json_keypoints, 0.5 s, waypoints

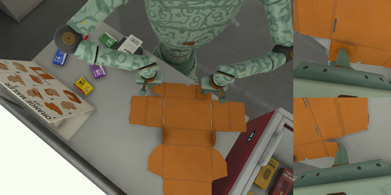R 326 -184 49, 2 7 -100, -10 -99 -7, 0. L 352 84 20, 0 -12 -99, -9 -99 12, 0. Base. Camera 687 -221 970, -31 2 -95, 3 100 1
{"right": {"points": [323.5, -192.6, 168.2, 326.7, -173.8, 49.3, 324.7, -193.7, 47.8]}, "left": {"points": [352.2, 98.0, 139.2, 351.6, 74.0, 21.2, 353.3, 93.8, 18.9]}, "base": [0.0, 0.0, 0.000]}

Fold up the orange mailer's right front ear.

{"right": {"points": [329.9, -134.6, 178.4, 333.6, -105.3, 61.6, 331.7, -124.9, 58.3]}, "left": {"points": [352.5, 98.3, 132.8, 351.9, 73.8, 14.9, 353.7, 93.6, 12.5]}, "base": [0.1, 0.4, 0.001]}
